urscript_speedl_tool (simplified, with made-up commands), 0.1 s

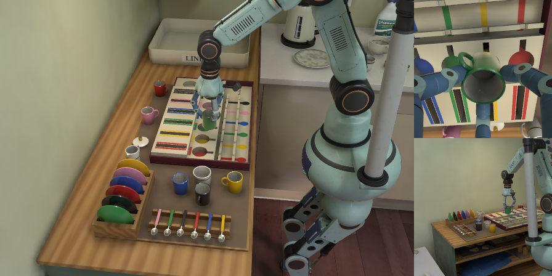R 7 790 1102, 0 100 0, -66 0 -75, 43, tips 0 -29 146, 26 15 146, -26 15 146. Base. Camera 940, 0 63 78, 100 0 0

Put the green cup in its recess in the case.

speedl(in_tool([-0.168, -0.064, 0.116, 0.01, 0.01, 1.35]), a=5)
rq_move(204)
set_thumb([0.000, 0.000, 0.000])
set_index([0.000, 0.000, 0.000])
set_middle([0.000, 0.000, 0.000])
set_base([0.000, 0.000, 0.00])
